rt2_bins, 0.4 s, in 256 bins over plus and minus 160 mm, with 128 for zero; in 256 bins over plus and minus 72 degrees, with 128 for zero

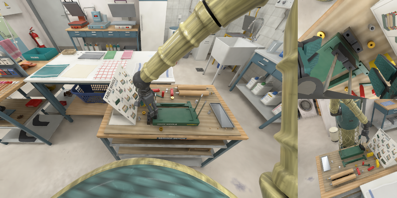R 553 88 165, 9 -13 -99, 71 71 -2, 100. Base. Camera 131 13 684, 69 12 -71, 17 -98 0

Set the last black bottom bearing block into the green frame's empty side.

0 138 148 99 118 117 72 26 128 128 128
